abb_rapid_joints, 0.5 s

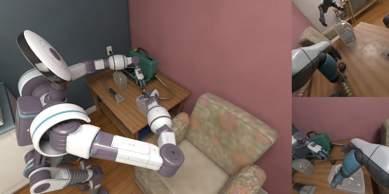R joints 98 48 -87 112 41 -27 101, 729 30 920, -3 79 -61, 100 4 0, 119, tips 21 -13 152, 30 130 153, 6 130 154. L joints 96 41 -71 59 110 -78 -82, 835 294 810, -2 0 -100, 5 100 0, 66, tips 22 -15 153, 30 -101 155, 5 -101 154. Torso joints 421. Base. Camera 119 -726 1797, 45 57 -68, 79 -62 0
T_ROB_R: MoveAbsJ [97.7,47.9,-87.1,111.6,41.0,-27.1,101.5], vmax, fine, tool0;
T_ROB_R: g_MoveTo 119.0;
T_ROB_R: Set_thumb [21.5,-13.5,151.9];
T_ROB_R: Set_index [29.9,130.0,153.5];
T_ROB_R: Set_middle [5.8,129.9,154.2];
T_ROB_L: MoveAbsJ [95.7,40.7,-70.6,59.1,110.1,-78.4,-81.9], vmax, fine, tool0;
T_ROB_L: g_MoveTo 65.8;
T_ROB_L: Set_thumb [21.5,-14.7,153.3];
T_ROB_L: Set_index [29.9,-100.8,155.1];
T_ROB_L: Set_middle [5.4,-101.0,154.4];
Set_torso [421.2];
Set_base [0.0,0.0,0.0];

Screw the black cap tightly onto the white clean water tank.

T_ROB_R: MoveAbsJ [100.6,56.2,-96.6,108.8,49.4,-13.5,91.3], vmax, fine, tool0;
T_ROB_R: Set_thumb [21.7,-14.1,151.7];
T_ROB_R: Set_index [30.2,130.4,153.3];
T_ROB_R: Set_middle [5.9,130.1,154.6];
T_ROB_L: MoveAbsJ [94.6,37.0,-71.3,57.9,108.2,-72.1,-76.2], vmax, fine, tool0;
T_ROB_L: g_MoveTo 65.7;
T_ROB_L: Set_thumb [22.1,-15.2,153.3];
T_ROB_L: Set_index [29.9,-101.0,155.1];
T_ROB_L: Set_middle [5.7,-101.5,154.4];
Set_base [-0.1,-0.2,0.0];
